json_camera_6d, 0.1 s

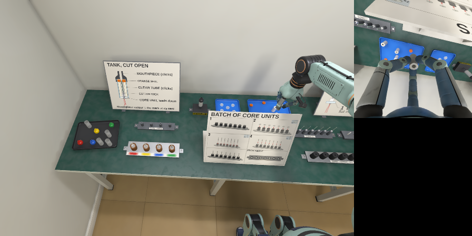R 508 -63 940, 2 54 84, -93 -29 21, 14, tips 0 -13 147, 13 7 147, -14 8 146. Base. Camera 996, -2 -54 -84
{"arm": {"position": [0.508, -0.063, 0.940], "rotation": [-0.357, 0.786, -0.504, -0.934, -0.291, 0.208], "gripper": 0.014, "thumb": [0.000, -0.013, 0.147], "index": [0.013, 0.007, 0.147], "middle": [-0.014, 0.008, 0.146]}, "base": [0.000, 0.000, 0.000]}

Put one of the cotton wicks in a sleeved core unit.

{"arm": {"position": [0.509, -0.064, 0.941], "rotation": [-0.357, 0.785, -0.506, -0.934, -0.291, 0.209], "gripper": 0.000, "thumb": [0.000, -0.008, 0.144], "index": [0.005, 0.003, 0.143], "middle": [-0.007, 0.005, 0.143]}, "base": [0.002, 0.010, 0.000]}
